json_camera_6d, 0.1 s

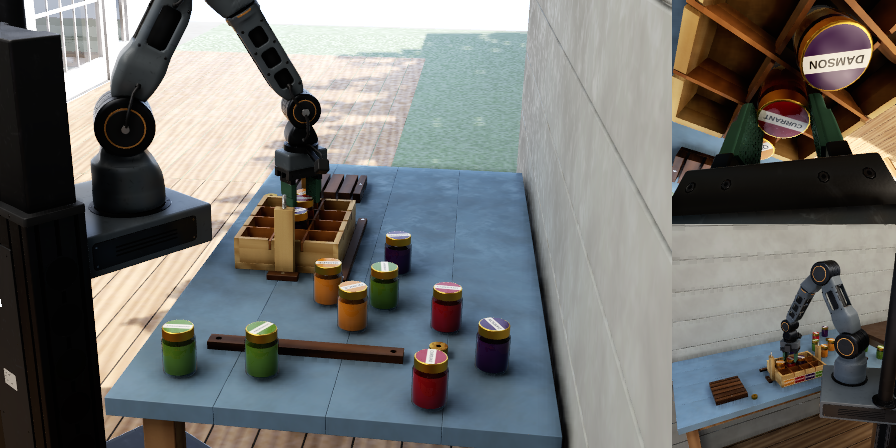R -71 -54 1877, -1 94 34, -80 20 -56, 47. Base. Camera 1492, 1 -94 -34
{"arm": {"position": [-0.071, -0.054, 1.877], "rotation": [0.595, 0.280, -0.753, -0.803, 0.199, -0.561], "gripper": 0.047}, "base": [0.000, 0.000, 0.000]}

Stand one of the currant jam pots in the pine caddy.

{"arm": {"position": [-0.072, -0.046, 1.880], "rotation": [0.595, 0.281, -0.753, -0.803, 0.198, -0.562], "gripper": 0.058}, "base": [0.000, 0.000, 0.000]}
